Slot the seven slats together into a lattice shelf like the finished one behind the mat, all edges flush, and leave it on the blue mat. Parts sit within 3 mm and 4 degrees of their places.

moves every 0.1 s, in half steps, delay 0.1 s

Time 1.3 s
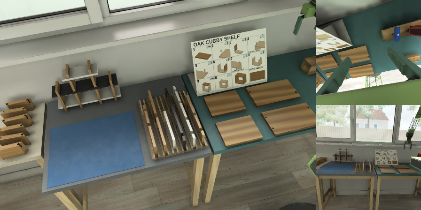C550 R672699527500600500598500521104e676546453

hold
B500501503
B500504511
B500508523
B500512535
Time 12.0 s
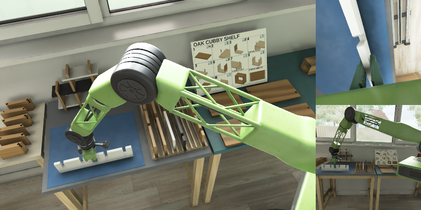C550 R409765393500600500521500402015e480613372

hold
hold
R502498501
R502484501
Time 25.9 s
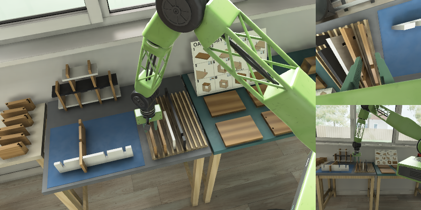C550 R475747420500600500403500477035e512577397

R500532500
R499552502
R499562502
R500556500
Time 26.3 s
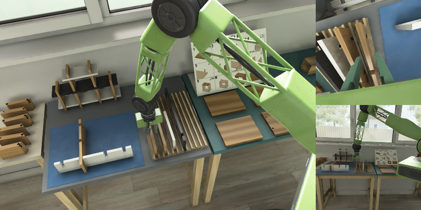C550 R475757420500600500403500477035e507585400

R500542500
R501524498
R500510500
R500502500
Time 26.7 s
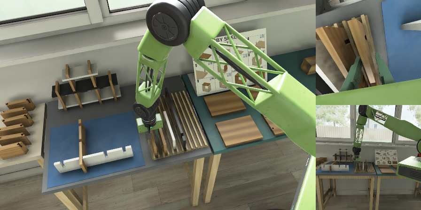C550 R475764420500600500403500477035e505590402

R500500500500500500464
hold
hold
hold
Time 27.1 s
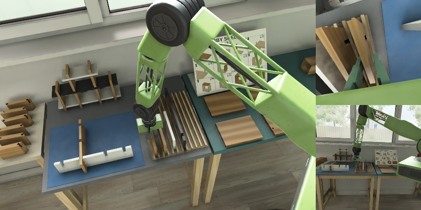C550 R474764420500600500403500477021e505590402

hold
hold
R500498500
R500484500
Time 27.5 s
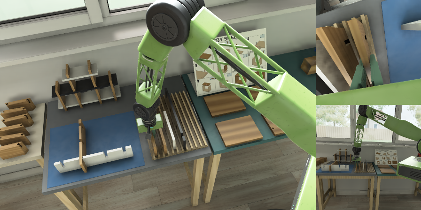C550 R474763420500600500403500477011e505590402

R500466500
R500438500
R500416500
R494404498
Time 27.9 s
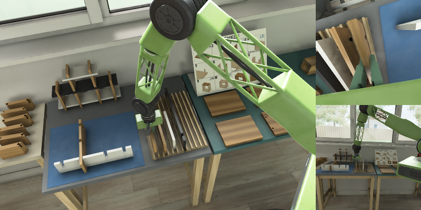C550 R474751420500600500403500478011e510580399

R484406497
R457426491
R431448485
R410476479
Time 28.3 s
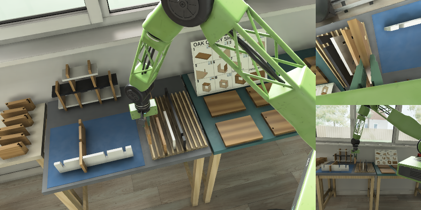C550 R468736418500600500403500478011e515571393

R400492478
R396500477
R396502477501502502500
R396504477
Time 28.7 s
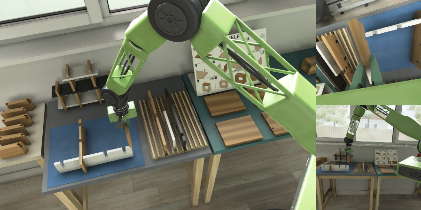C550 R446734413501600500403501478011e507575386

R400506478
R408512478
R422518482
R447528488
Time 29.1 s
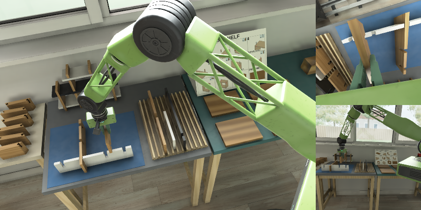C550 R423736408500600500402500478011e496588380

R475534494
R492522500
R500510500
hold
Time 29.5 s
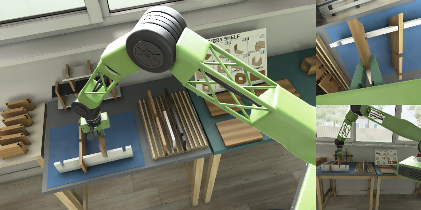C550 R420742408500600500402500478011e492593380

R500500500
R500500500
hold
R500500500
R499508502
R501520502
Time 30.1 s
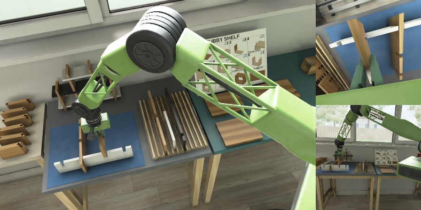C550 R420742408500600500402500478011e492593380

R502530501
R500536500
R500550500
R500564500
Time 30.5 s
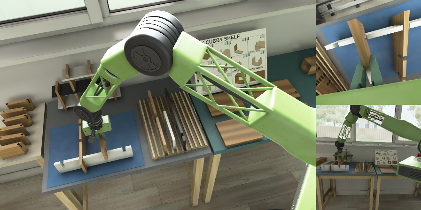C550 R420749408500600500402500478011e489599381

R500566500
R500558500
R499542502
R500526500
